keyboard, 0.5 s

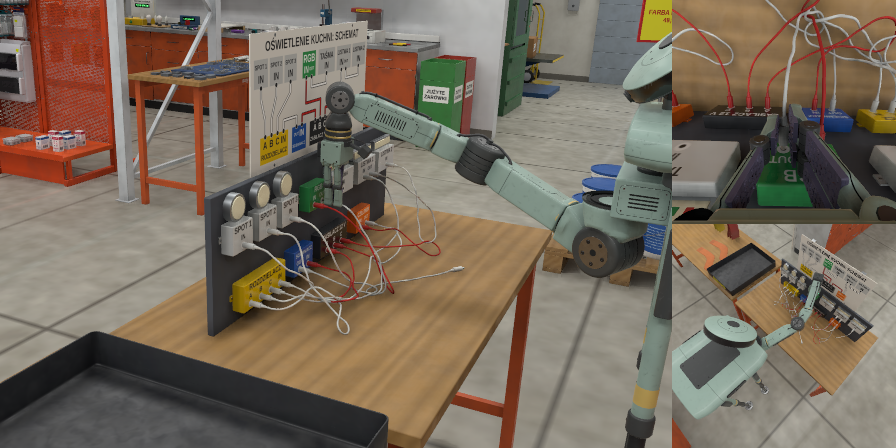R 15 529 1741, -1 100 1, -41 0 -91, 11. Base. Camera 729, 1 32 95, 100 -3 0

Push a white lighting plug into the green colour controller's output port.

> a11 f1 w5 x11
